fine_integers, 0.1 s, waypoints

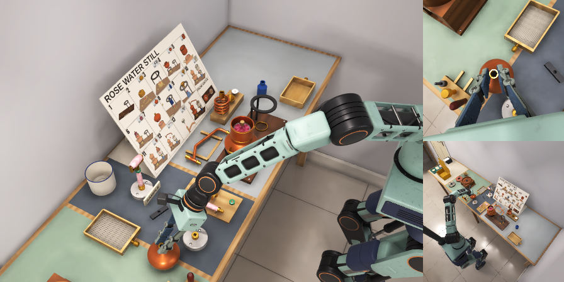R 597 506 89, 36 39 -85, 74 -67 1, 19. Base. Camera 178 962 1167, 33 -59 -74, -88 -48 -1
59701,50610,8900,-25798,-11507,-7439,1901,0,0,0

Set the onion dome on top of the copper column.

59682,50542,9700,-25743,-11451,-7432,995,-12,27,-4
